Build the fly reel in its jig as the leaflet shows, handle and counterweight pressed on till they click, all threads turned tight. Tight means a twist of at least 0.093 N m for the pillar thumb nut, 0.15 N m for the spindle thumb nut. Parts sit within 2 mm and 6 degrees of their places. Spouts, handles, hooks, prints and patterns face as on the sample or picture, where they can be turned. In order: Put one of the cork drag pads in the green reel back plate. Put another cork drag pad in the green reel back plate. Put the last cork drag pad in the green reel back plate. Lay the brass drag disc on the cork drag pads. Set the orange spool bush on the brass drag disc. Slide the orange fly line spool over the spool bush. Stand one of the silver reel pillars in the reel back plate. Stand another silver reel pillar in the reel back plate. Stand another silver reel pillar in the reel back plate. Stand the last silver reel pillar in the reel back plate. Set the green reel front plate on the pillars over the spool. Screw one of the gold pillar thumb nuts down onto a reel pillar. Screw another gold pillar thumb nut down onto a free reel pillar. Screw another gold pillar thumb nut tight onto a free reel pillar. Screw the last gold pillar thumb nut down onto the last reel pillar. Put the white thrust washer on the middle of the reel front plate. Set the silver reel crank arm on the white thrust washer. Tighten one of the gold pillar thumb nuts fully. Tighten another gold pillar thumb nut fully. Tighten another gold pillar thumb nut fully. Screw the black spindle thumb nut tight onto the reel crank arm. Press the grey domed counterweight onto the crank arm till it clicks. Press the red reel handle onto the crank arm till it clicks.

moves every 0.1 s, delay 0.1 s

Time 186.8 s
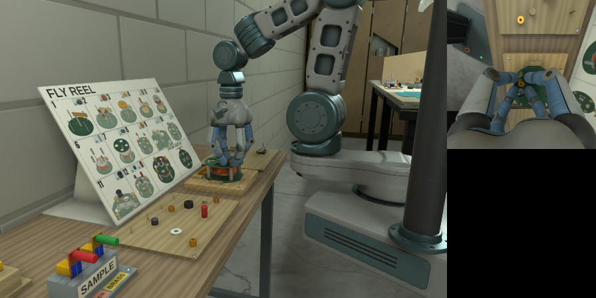C515 R505562462500600500440500580024t500479657i521500657m500522658r478500658e563464432

R500500500500446500500
R500500500500446500500
R500500500500446500500
R500500500500446500500
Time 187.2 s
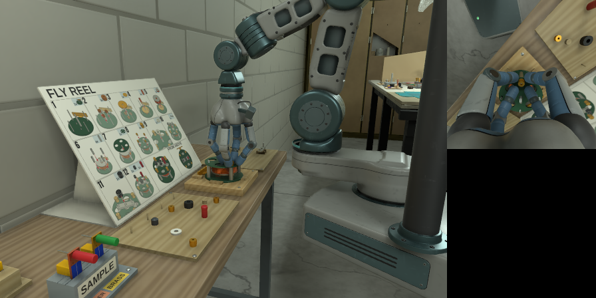C515 R505562462500600500401500513024t500479657i521500657m500522658r478500658e565464438

R500500500500446500500
R500500501500446500500
R500500501500446499500
R500500500500446499500
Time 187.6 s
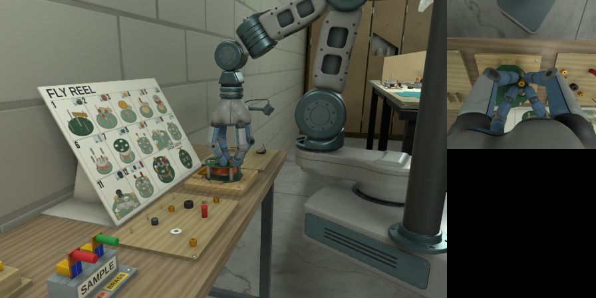C515 R505562462500600500421500438024t500479657i521500657m500522658r478500658e567464444

R500500500500446500500
R501500500500446500500
R501500500500446500500
R500500500499446500500
